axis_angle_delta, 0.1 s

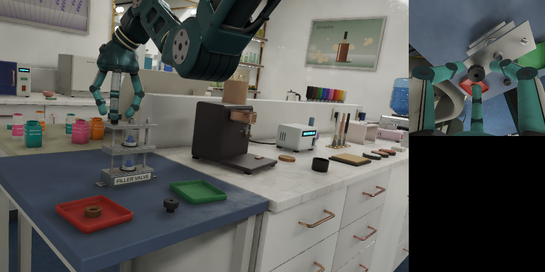R 510 -332 1059, 0 0 -100, -100 5 0, 49, tips 0 -32 151, 28 16 152, -28 16 152. Camera 104 344 1160, 26 -95 -18, -95 -28 11

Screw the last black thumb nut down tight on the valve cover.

position: -0.7 0.5 2.1; rotation: 0.01 0.00 1.00 0.5; gripper: 5.7; thumb: 0.0 -0.4 0.0; index: 0.3 0.2 0.0; middle: -0.3 0.2 0.0
